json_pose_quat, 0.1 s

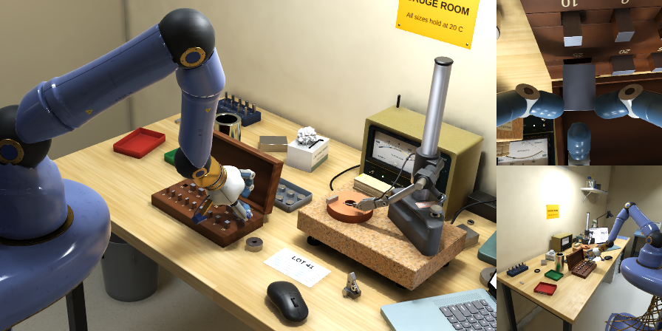R 547 -73 75, 70 10 -71, 33 84 44, 21, tips 0 -22 133, 19 11 134, -10 6 129. Base. Camera -464 -1042 942, 63 60 -48, 70 -71 3
{"arm": {"position": [0.547, -0.073, 0.075], "rotation": [0.350, 0.242, 0.893, 0.149], "gripper": 0.021, "thumb": [0.000, -0.022, 0.133], "index": [0.019, 0.011, 0.134], "middle": [-0.010, 0.006, 0.129]}, "base": [0.000, 0.000, 0.000]}

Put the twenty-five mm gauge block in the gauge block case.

{"arm": {"position": [0.554, -0.072, 0.072], "rotation": [0.368, 0.238, 0.884, 0.166], "gripper": 0.006, "thumb": [0.000, -0.015, 0.130], "index": [0.013, 0.002, 0.129]}}
